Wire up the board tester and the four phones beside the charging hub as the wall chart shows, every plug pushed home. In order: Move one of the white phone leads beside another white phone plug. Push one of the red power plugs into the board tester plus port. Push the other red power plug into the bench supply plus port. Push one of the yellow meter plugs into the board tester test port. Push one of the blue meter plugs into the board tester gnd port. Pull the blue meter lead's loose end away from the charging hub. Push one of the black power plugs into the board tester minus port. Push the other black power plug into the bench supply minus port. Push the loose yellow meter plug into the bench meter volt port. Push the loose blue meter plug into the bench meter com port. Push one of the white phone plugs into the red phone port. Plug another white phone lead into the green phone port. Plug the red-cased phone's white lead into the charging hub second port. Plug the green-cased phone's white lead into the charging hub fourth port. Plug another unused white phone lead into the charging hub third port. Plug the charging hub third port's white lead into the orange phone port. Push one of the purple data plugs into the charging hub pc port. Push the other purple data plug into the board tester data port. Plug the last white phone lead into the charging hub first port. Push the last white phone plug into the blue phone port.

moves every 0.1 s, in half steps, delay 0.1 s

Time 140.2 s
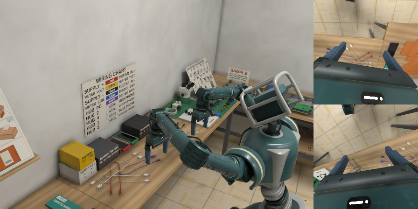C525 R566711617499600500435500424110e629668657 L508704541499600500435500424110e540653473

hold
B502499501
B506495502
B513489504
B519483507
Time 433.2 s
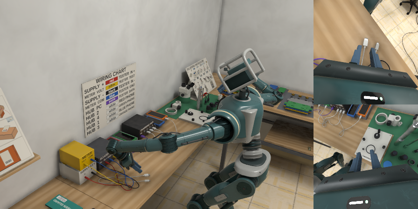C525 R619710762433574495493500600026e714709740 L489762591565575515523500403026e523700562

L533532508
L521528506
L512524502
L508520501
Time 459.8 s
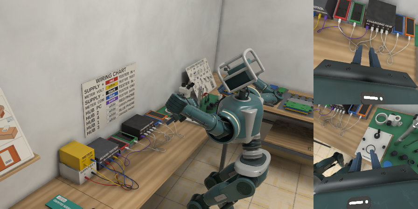C525 R619709762433574495493500600026e714709740 L525723660443574535552500585021e529653578

hold
hold
hold
hold
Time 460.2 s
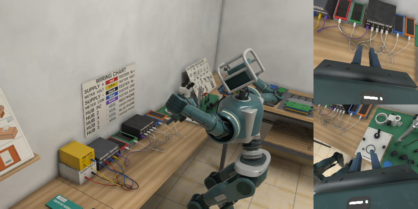C525 R619710762433574495493500600026e714708740 L525723660443574535552500585021e529653578

hold
hold
hold
hold
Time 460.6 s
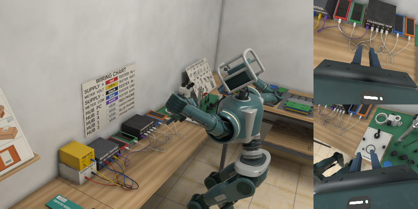C525 R619710762433574495493500600026e714708740 L525723661443574535552500585021e529653578

done
